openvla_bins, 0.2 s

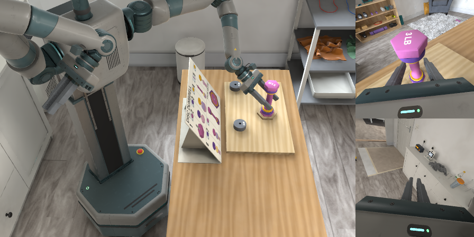R -393 -32 1105, -63 78 2, -71 -58 39, 14. L 447 -74 1692, 72 70 6, -56 62 -55, 62. Base. Camera 1290, -5 -69 -72

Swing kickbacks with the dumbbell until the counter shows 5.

128 128 128 128 128 128 27 128 127 128 128 128 128 80 128 128 128
